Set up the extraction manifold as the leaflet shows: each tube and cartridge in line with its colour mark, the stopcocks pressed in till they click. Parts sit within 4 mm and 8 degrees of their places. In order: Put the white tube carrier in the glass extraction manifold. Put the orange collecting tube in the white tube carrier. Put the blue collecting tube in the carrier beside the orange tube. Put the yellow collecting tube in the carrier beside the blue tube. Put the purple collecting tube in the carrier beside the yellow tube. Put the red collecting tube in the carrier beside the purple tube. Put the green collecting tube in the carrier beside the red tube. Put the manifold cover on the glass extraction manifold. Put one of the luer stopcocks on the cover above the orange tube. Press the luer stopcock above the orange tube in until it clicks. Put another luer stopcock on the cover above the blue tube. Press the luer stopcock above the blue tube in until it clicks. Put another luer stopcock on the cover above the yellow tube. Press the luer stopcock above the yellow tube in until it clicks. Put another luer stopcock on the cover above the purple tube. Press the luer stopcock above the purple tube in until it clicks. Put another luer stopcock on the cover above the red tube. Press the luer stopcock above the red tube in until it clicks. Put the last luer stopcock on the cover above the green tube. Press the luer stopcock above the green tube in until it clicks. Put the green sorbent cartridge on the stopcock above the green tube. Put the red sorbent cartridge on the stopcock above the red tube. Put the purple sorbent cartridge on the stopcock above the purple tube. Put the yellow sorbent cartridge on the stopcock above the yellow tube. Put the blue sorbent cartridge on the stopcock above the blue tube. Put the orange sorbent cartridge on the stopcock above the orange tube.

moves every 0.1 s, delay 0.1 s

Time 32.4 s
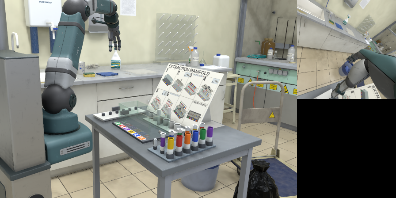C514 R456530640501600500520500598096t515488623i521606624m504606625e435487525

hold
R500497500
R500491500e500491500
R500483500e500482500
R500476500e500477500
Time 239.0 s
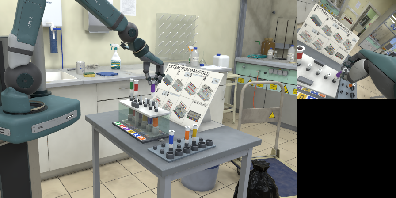C514 R508555543501600508591496542007t515536624i524556625m506557625e417459485

R472501546500486499500
R477506536500490499500
R484509524500493499500
R491508512
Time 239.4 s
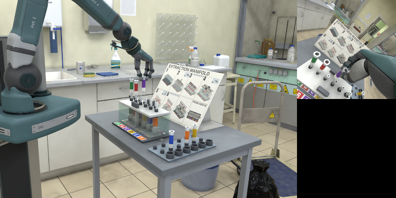C514 R498555561502600507581494558007t515536624i524556625m506558625e417460489

R496503505
Rt500513496
hold
R500500501500500500500
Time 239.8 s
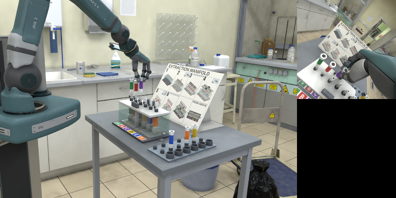C514 R496556564502600507579494561007t515536624i524556625m506558625e417460490

R499501501499499500500
R499502501498498500500
R499504501498498500500
R500506500
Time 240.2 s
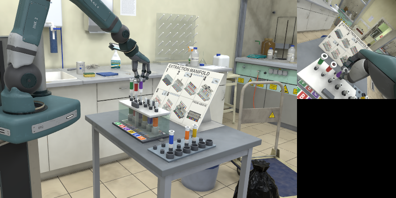C514 R496557564502600506578495562007t514536624i524556625m506558625e418460491

R500507500
R500506500
R500503500
R500501500
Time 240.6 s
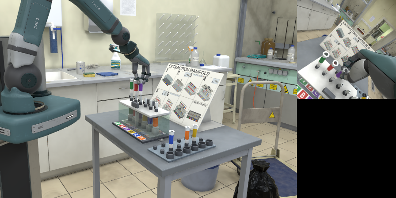C514 R496559564501600505578496563007t514536624i524556625m506558625e419461492

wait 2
Rt501507498i499496499m500497499
Rt500501500i500499500m500499500
Rt500498500i500502500m500502500
Rt500496500i500504500m500504500
Rt500490500i501512500m500511500
Rt501489500i500513499m500512500
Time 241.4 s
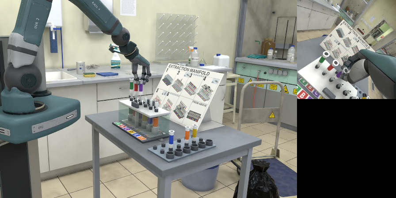C514 R496560564502600505578496563013t514533624i524559626m506561625e419461492

Rt501493500i499509500m500507500
Ri499503500
hold
Rt500501500i500499500
R500497500
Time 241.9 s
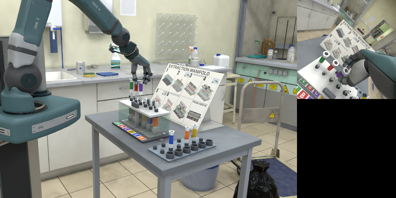C514 R496560564502600505578496563031t515524624i524570625m506569625e419461492

R500491500499500500500
R499486499498499500500
R497486497497498501500
R494490495497498501500
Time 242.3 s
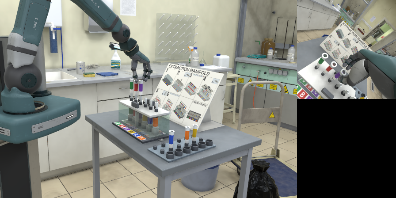C514 R496556564501600504577497563030t515525624i524569625m506569625e418460491

R490494492497497501500
R490497492
R494499495
hold
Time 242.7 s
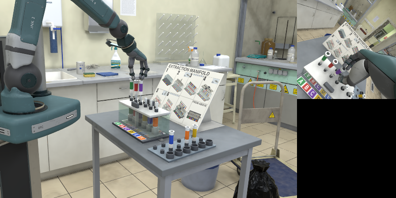C514 R492554561500600500575500566030t515525624i524569625m506569625e415459488

hold
R499502499
R499504498
R500507499
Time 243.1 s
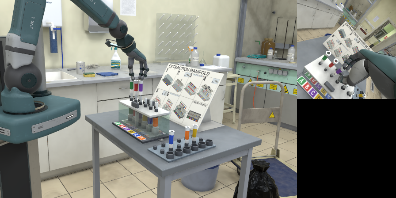C514 R492554561500600500575500566030t515525624i524569625m506569625e414459488

R500511499
R500513499
R500514498
R500511499499500501500
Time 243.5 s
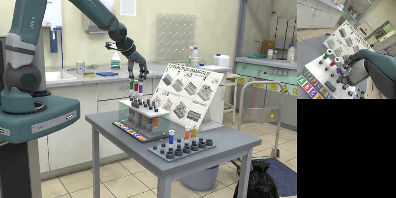C514 R492557561501600501575499566028t515525624i524568625m506568624e415459489

hold
Rm501502502
R500510498i500503501
R500509498
R499505498i501504502m500503502
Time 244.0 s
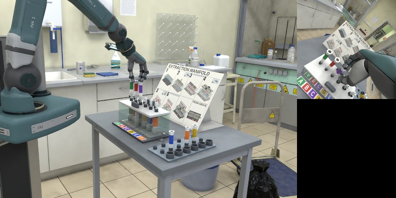C514 R492557561502600502575498566027t515525624i524567624m506567624e415459489

R499501498m500504502
R499497498i501504502
R501493499
R509490497500502501500i500500499
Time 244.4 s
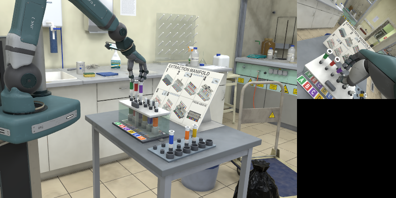C514 R492556560501600501575499566030t515525624i524570626m507570626e415459488

R518492494500504500500i499498499m500499499
R530503489500507500500m500498499
R540513485500509500500i500499500
R545519481500510500500
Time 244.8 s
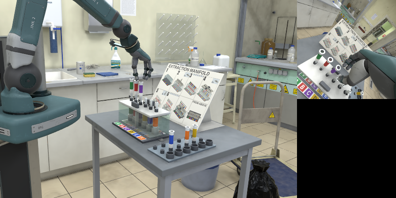C514 R498554558500600500579500561030t515525624i524570626m507570626e417460489

R544521478500510500500
R543522475501510500500
R542523474501510500500
R541523473501510500500
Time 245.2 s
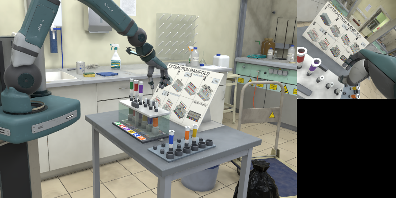C514 R516563550499600501587501549029t515525624i524569626m507569625e429464493

R540523471501509500500
R539522469500509499500
R538522468500509499500
R536523467501509500500
